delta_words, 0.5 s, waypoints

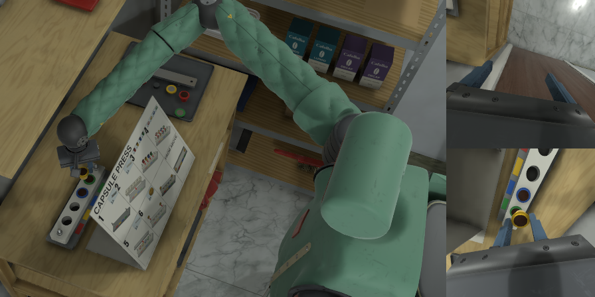R -274 1511 870, 0 100 0, -95 0 -31, 36. L -487 1427 485, 0 100 0, -27 0 -96, 110. Base. Camera 1635, 8 84 54, 100 -10 0

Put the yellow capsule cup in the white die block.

R left 20 down 5 near 85 tipaway 0 close 2 L near 1 B500500500
